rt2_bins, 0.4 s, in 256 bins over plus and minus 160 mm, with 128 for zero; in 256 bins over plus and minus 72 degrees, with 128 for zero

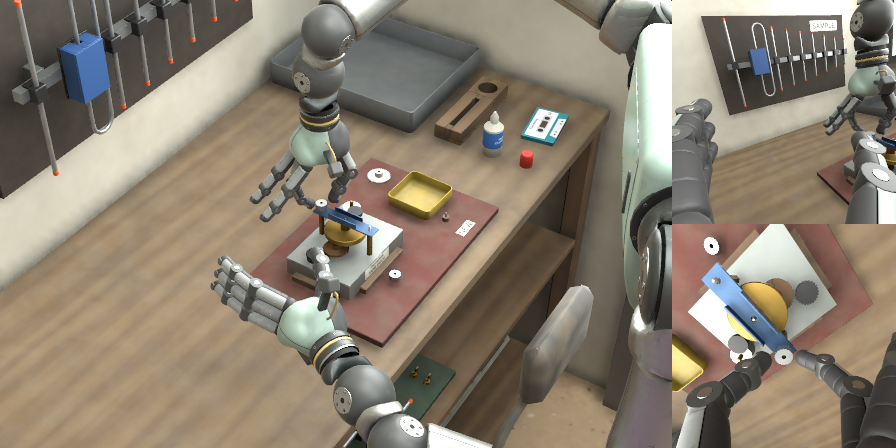R 568 -209 121, 0 0 -100, 85 52 0, 22, tips 0 -21 145, 23 100 132, 0 19 146, -23 101 131. L 577 72 224, 66 -74 14, -70 -67 -24, 126, tips 0 76 145, 23 -74 147, 0 -74 147, -23 -74 147. Base. Camera 278 1133 1249, 15 -74 -65, -98 -18 -1

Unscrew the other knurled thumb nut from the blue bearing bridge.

0 128 128 123 128 128 128 215 128 130 128 128 128 128 128 127 129 128 128 128 128 128 128 128 128 128 0 128 128 128 128 128 128 128 128 128 128 128 128 128 128 128
